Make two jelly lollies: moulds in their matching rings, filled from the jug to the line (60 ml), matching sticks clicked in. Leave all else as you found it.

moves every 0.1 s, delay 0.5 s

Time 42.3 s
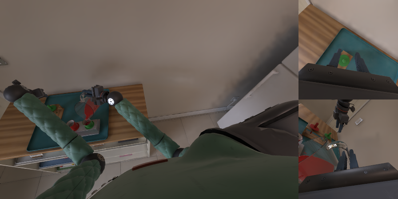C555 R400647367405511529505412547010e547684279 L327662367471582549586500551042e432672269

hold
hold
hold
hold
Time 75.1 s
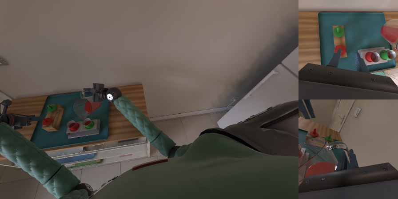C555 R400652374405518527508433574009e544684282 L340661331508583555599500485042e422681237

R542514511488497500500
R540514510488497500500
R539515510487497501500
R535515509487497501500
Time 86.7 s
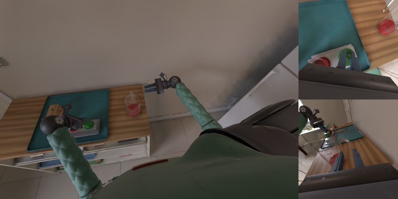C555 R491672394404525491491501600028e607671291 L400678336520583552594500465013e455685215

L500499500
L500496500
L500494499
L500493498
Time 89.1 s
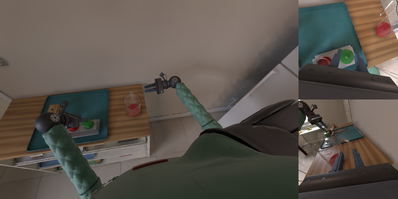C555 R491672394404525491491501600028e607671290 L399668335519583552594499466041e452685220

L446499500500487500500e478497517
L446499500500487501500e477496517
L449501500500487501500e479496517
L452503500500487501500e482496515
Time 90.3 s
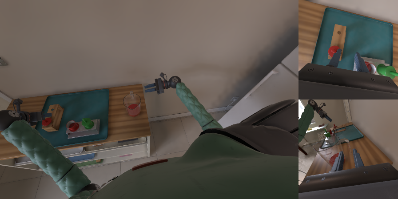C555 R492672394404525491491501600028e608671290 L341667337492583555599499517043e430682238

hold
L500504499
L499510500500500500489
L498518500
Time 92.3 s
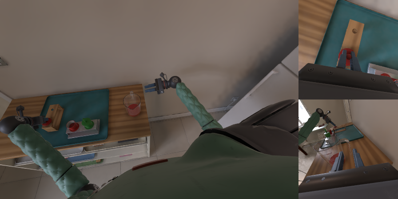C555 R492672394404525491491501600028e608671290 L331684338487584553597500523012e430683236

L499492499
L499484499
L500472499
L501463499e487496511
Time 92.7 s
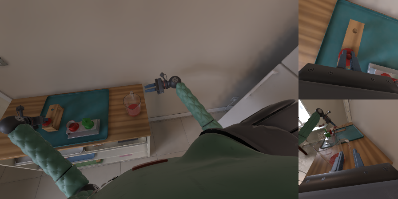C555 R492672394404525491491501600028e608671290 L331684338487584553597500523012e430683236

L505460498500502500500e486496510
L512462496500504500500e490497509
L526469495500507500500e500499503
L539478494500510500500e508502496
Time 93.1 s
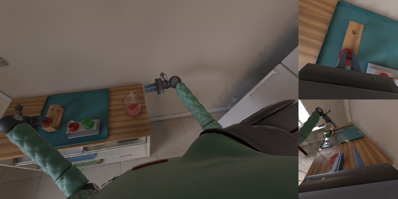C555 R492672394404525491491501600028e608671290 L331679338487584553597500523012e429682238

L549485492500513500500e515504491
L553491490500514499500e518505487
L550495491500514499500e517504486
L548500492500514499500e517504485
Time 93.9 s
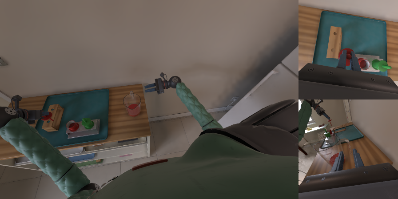C555 R492672394404525491491501600028e608671290 L356658335499584554600501501012e433683234

L508501498
hold
hold
hold
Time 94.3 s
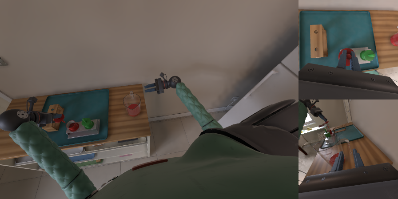C555 R492672394404525491491501600028e607671290 L373659332509584554599500484012e440685228

L499504499501500499500
L499510499
L500519499
L500526499
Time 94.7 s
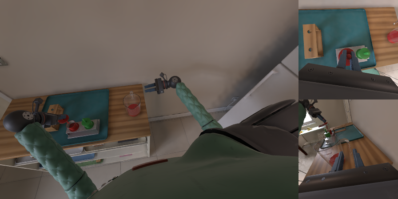C555 R492672394404525491491501600028e607671290 L376660332509584553598500482012e441685227

L499529499
L499527499e505501489
L499520498
L499514498
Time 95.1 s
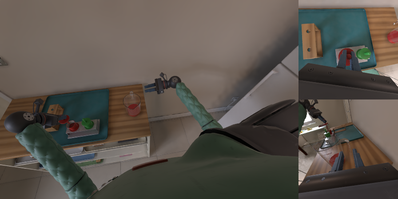C555 R492672394404525491491501600028e607671290 L376663332510584554598500482012e443685225

L500509499
L500508499
L500506499
L499507499
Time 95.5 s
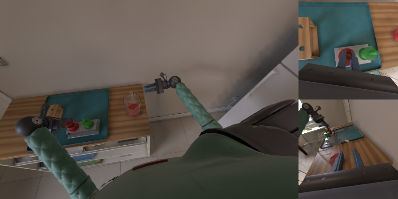C555 R492672394404525491491501600028e607671290 L376675332510584554598500482012e447686219

hold
hold
L499503499
L499500499
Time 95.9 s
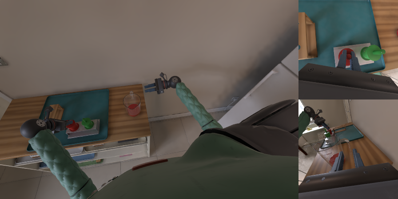C555 R492672394404525491491501600028e607671290 L376678332509584554598500482012e448686219

L500496499
L500494499
L500494499
L500496498
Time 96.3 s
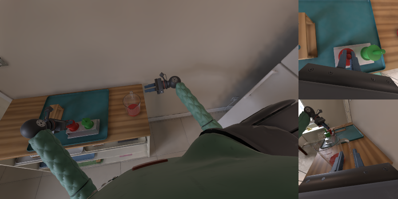C555 R491672394404525491491501600028e606671291 L375678333510583554598500482012e447686219

hold
hold
hold
L499501499
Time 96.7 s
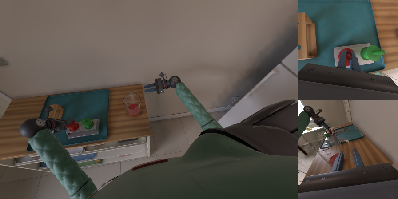C555 R492672394404525491491501600028e607671290 L376677332510584554598500482012e448686219

L499504499500500500528
hold
hold
L500499498
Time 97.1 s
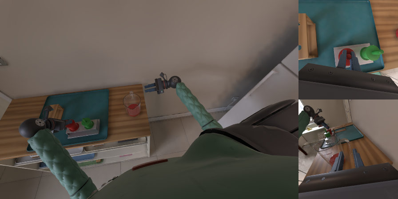C555 R492672394404525491491501600028e607671290 L376677332510584554598500482012e447686219

hold
hold
hold
L499494499
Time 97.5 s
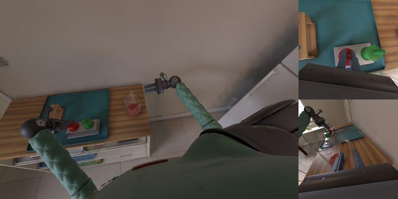C555 R492672394404525491491501600028e607671290 L376678332510584554598500482033e448686219

L499487498
L499478497e490499508
L498470496e487499511
L493467492e484499514
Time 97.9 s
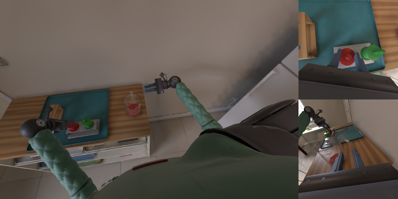C555 R492672394404525491491501600028e607671290 L376678332510584554598500482040e448686219

L488467488e481499513
L480470483e476498511
L473472479e472498508
L469473476e464498501
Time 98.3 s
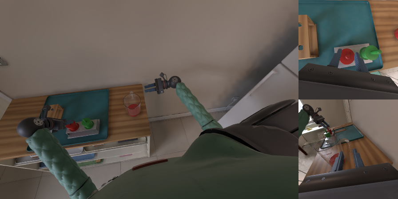C555 R492672394404525491491501600028e607671290 L376671332510584554598500482040e445685221

L472476478e454497487
L478481483e453496478
L487488488e463495479
L494494493e478497487
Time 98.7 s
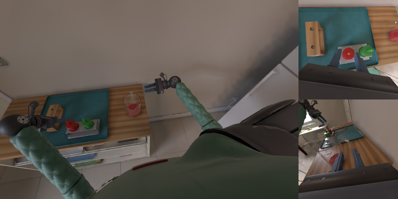C555 R492672394404525491491501600028e607671290 L369658326510584554598500483040e435685225

hold
L500499500
hold
hold
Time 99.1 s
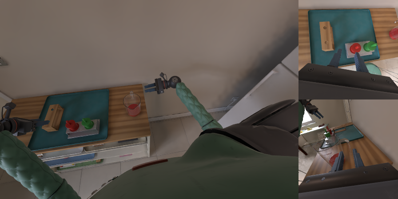C555 R492672394404525491491501600028e608671290 L359649318510584554598500483040e418683217

hold
hold
hold
hold
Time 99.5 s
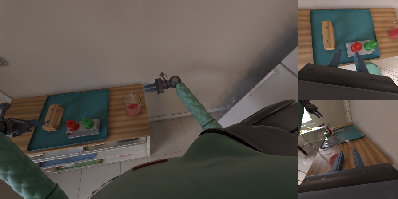C555 R492672394404525491491501600028e608671290 L358648318510584554598500482040e416683216

hold
hold
hold
hold
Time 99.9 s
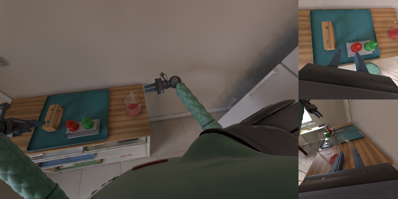C555 R492672394404525491491501600028e608671290 L358648318510584554598500482040e416683216

hold
hold
hold
hold
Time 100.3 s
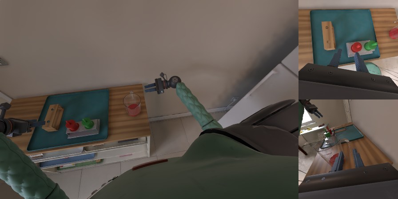C555 R492672394404525491491501600028e608671290 L358648318510584554598500482040e416683216

hold
hold
hold
hold
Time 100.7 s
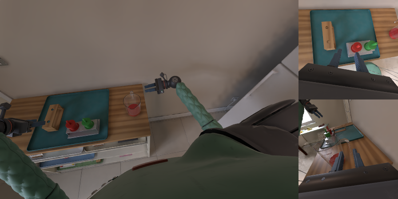C555 R492672394404525491491501600028e608671290 L358648318510584554598500482040e416683216

hold
hold
hold
hold
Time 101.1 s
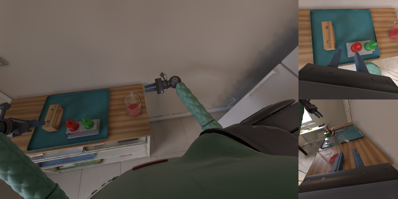C555 R492672394404525491491501600028e608671290 L358648318510584554598500482040e416683216

done
